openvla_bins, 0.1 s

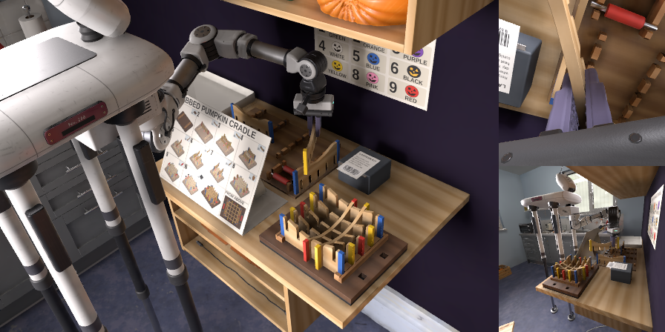R 197 -103 1493, 11 78 62, -96 -8 26, 8. Base. Camera 1034, -11 -78 -62

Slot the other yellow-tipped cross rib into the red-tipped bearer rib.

130 139 114 130 136 135 1 128 128 128
